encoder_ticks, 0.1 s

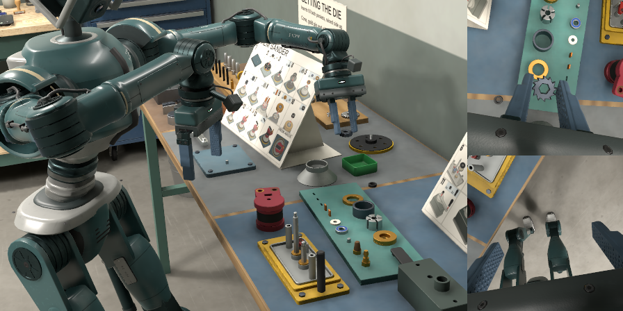R joints 106 41 -87 113 -73 97 -107, 392 -139 263, 0 0 -100, 0 -100 0, 110. L joints 93 59 -91 87 -75 67 -32, 554 282 189, 26 -39 -88, -84 -55 0, 29. Torso joints 442. Base. Camera 1013 -1317 832, -39 83 -39, 91 40 -6
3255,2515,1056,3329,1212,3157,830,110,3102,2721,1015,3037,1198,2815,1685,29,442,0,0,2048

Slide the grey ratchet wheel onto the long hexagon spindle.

3255,2515,1056,3329,1212,3157,830,110,3089,2670,1028,3042,1213,2827,1637,0,442,0,0,2048
